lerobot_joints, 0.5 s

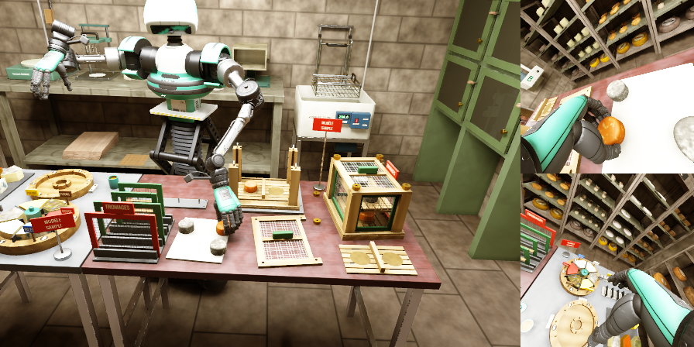R joints 90 53 -60 106 -113 93 -133, 521 -203 411, 0 0 -100, 100 -1 0, 96, tips 15 -12 123, 21 106 124, 4 106 125, -13 107 122, -28 104 102. L joints 79 50 -108 62 52 -47 84, 599 458 35, 0 1 -100, -71 -71 -1, 47, tips 15 -13 124, 21 -75 126, 4 -75 126, -12 -69 122, -28 -71 109. Torso joints 326. Base. Camera 1508 832 766, -85 -24 -47, -28 96 3
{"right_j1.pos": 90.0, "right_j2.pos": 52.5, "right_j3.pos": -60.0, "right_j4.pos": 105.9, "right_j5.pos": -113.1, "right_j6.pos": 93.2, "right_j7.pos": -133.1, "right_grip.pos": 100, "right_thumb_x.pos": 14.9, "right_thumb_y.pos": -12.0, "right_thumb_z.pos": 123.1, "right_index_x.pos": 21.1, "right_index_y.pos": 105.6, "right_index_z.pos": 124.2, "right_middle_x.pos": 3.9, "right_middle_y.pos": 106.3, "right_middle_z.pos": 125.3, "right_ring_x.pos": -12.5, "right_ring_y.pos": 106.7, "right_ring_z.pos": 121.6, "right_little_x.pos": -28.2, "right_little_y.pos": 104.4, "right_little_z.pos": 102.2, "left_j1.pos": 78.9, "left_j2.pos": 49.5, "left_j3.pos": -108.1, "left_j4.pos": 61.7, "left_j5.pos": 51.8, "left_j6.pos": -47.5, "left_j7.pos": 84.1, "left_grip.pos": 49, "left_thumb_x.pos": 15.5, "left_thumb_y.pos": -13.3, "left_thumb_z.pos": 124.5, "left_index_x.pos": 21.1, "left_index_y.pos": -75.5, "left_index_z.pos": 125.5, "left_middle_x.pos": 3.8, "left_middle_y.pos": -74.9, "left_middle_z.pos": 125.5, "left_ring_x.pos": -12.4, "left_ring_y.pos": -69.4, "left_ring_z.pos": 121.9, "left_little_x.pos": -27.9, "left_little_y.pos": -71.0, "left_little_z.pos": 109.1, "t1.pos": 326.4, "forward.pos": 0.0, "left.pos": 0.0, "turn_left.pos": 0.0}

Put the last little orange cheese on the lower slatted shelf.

{"right_j1.pos": 90.0, "right_j2.pos": 52.6, "right_j3.pos": -59.9, "right_j4.pos": 106.0, "right_j5.pos": -113.1, "right_j6.pos": 93.2, "right_j7.pos": -133.1, "right_grip.pos": 100, "right_thumb_x.pos": 14.9, "right_thumb_y.pos": -12.0, "right_thumb_z.pos": 123.1, "right_index_x.pos": 21.1, "right_index_y.pos": 105.6, "right_index_z.pos": 124.3, "right_middle_x.pos": 3.9, "right_middle_y.pos": 106.3, "right_middle_z.pos": 125.3, "right_ring_x.pos": -12.6, "right_ring_y.pos": 106.7, "right_ring_z.pos": 121.6, "right_little_x.pos": -28.2, "right_little_y.pos": 104.3, "right_little_z.pos": 102.2, "left_j1.pos": 88.6, "left_j2.pos": 68.7, "left_j3.pos": -109.9, "left_j4.pos": 86.6, "left_j5.pos": 48.4, "left_j6.pos": -55.3, "left_j7.pos": 84.4, "left_grip.pos": 33, "left_thumb_x.pos": 15.4, "left_thumb_y.pos": -25.4, "left_thumb_z.pos": 123.4, "left_index_x.pos": 21.0, "left_index_y.pos": -66.6, "left_index_z.pos": 124.5, "left_middle_x.pos": 3.8, "left_middle_y.pos": -67.9, "left_middle_z.pos": 124.4, "left_ring_x.pos": -12.4, "left_ring_y.pos": -67.5, "left_ring_z.pos": 121.9, "left_little_x.pos": -27.9, "left_little_y.pos": -69.0, "left_little_z.pos": 109.1, "t1.pos": 326.3, "forward.pos": 0.0, "left.pos": -0.2, "turn_left.pos": 0.0}
